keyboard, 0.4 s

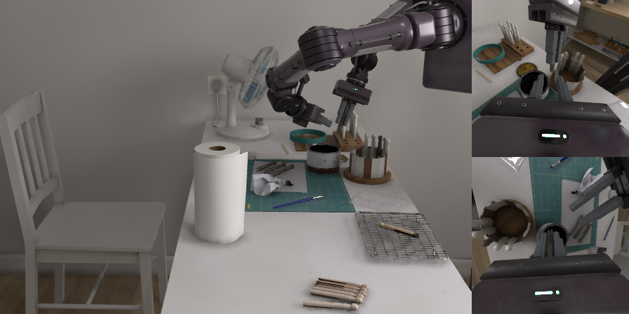R 339 511 1973, -33 91 -26, -94 -34 -1, 13. L 275 502 1928, 69 48 54, 61 0 -79, 26. Base. Camera 687, 0 31 95, 100 0 0

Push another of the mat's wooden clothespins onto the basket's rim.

R> d31 f1 w9 k1 e33 l16 x12 L> a2 r2 s2
